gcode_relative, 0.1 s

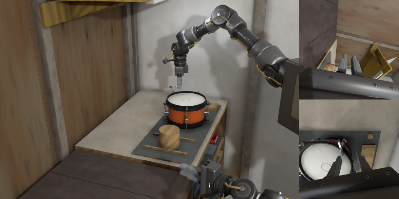R 278 -787 173, 1 0 -100, -50 -87 -1, 46. L 617 -36 190, 51 -86 -2, 1 -1 100, 14. Camera 1016 765 821, -31 -87 -39, -94 35 -3

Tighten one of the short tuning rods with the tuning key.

T1 G91 G1 X9.4 Y-1.7 Z0.7 A-0.2 B0.0 C0.1 S31.3
T2 G91 G1 X0.1 Y0.0 Z0.0
